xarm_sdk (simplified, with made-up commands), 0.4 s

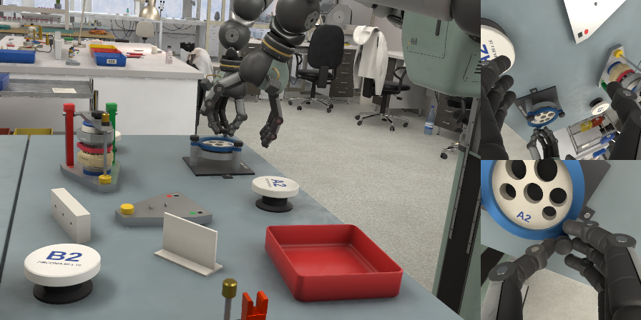R 579 -101 945, 1 0 -100, 69 -72 1, 17, tips 0 -15 145, 23 12 145, 0 19 147, -23 10 145. L 598 230 1034, 35 -22 -91, 93 1 36, 109, tips 0 64 145, 23 -63 146, 0 -63 146, -23 -63 146. Base. Camera 737 1217 1241, -15 -95 -27, -99 13 8
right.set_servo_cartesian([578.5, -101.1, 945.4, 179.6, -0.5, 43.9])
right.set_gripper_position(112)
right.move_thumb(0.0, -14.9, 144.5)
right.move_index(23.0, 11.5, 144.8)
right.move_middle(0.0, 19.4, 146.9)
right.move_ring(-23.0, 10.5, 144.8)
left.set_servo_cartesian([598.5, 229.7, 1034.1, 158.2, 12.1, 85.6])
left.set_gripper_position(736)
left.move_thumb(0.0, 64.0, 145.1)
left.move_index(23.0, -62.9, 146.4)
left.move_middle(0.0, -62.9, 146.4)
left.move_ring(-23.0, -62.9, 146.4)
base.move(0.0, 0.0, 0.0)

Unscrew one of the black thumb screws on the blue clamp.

right.set_servo_cartesian([578.9, -101.1, 945.5, 179.7, -0.5, 60.6])
right.set_gripper_position(12)
right.move_thumb(0.0, -11.3, 143.6)
right.move_index(23.0, 12.7, 145.6)
right.move_middle(0.0, 12.1, 145.0)
right.move_ring(-23.0, 11.6, 145.7)
left.set_servo_cartesian([598.4, 229.8, 1034.2, 158.2, 12.1, 85.6])
left.set_gripper_position(735)
left.move_thumb(0.0, 64.5, 144.7)
left.move_index(23.0, -62.5, 146.2)
left.move_middle(0.0, -62.5, 146.2)
left.move_ring(-23.0, -62.5, 146.2)
base.move(0.3, -0.1, 0.0)
